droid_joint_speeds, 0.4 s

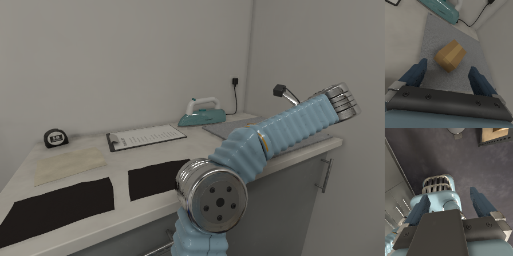R joints -25 10 -1 68 -19 109 18, 424 -203 914, 0 0 -100, 0 -100 0, 94. L joints -24 11 -13 66 -77 84 -85, 528 443 1013, 33 82 -46, 91 -15 39, 94. Torso joints 236. Camera 18 82 1184, 46 83 -31, 87 -48 0

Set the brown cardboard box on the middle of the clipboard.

[0.00, 0.00, 0.00, 0.00, 0.00, 0.00, 0.00, 0.00, 0.30, -0.17, -0.07, 0.20, 0.03, -0.84, -1.02, 0.00, 0.000]
